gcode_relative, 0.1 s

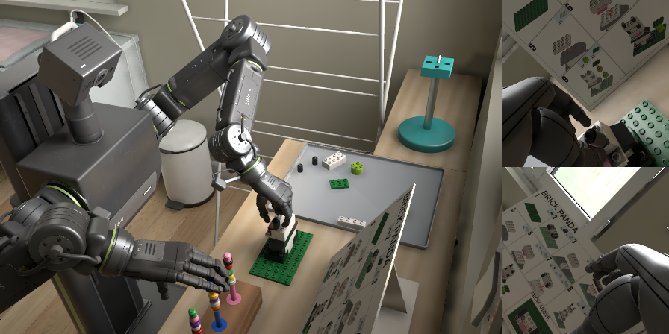R 471 -281 286, 31 14 -94, 85 40 34, 81, tips 13 -10 103, 18 89 104, 3 90 105, -11 90 102, -24 88 86. L 465 45 111, 0 0 -100, -100 3 0, 15, tips 12 -20 104, 13 -59 105, 6 -36 62, -8 -34 54, -18 -33 48. Base. Camera 771 -652 854, -36 70 -61, 91 40 -8

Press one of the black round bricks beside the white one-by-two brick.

T2 G91 G1 X-6.2 Y0.2 Z5.4 A0.0 B0.0 C0.0 S15.8
T2 M100 (little) -0.1 0.0 1.2
